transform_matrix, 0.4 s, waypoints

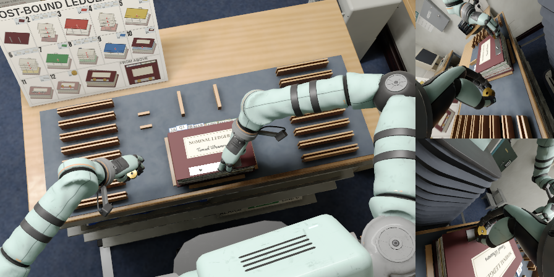R 327 -41 97, -1 1 -100, -60 80 1, 14, tips 8 26 104, 22 51 105, 6 55 105. L 344 214 124, 0 0 -100, -50 87 0, 17, tips 14 -24 104, 20 -52 106, 5 -54 105. Base. Camera 57 90 1132, 32 -8 -95, -21 -98 1
right matrix: -0.801 -0.598 -0.006 0.327 -0.598 0.801 0.007 -0.041 0.001 0.009 -1.000 0.097; gripper: 0.014; thumb: 0.008 0.026 0.104; index: 0.022 0.051 0.105; middle: 0.006 0.055 0.105
left matrix: -0.867 -0.498 0.002 0.344 -0.498 0.867 0.001 0.214 -0.002 0.000 -1.000 0.124; gripper: 0.017; thumb: 0.014 -0.024 0.104; index: 0.020 -0.052 0.106; middle: 0.005 -0.054 0.105
base: 0.000 0.000 0.000

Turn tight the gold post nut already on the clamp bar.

right matrix: -0.935 -0.356 -0.003 0.328 -0.356 0.935 0.004 -0.040 0.001 0.005 -1.000 0.098; gripper: 0.001; thumb: 0.024 0.055 0.090; index: 0.018 0.039 0.100; middle: 0.005 0.040 0.098
left matrix: -0.861 -0.509 0.003 0.343 -0.509 0.861 0.000 0.215 -0.003 -0.001 -1.000 0.125; gripper: 0.003; thumb: 0.014 -0.035 0.101; index: 0.020 -0.049 0.105; middle: 0.005 -0.047 0.102
base: 0.000 0.001 -0.001
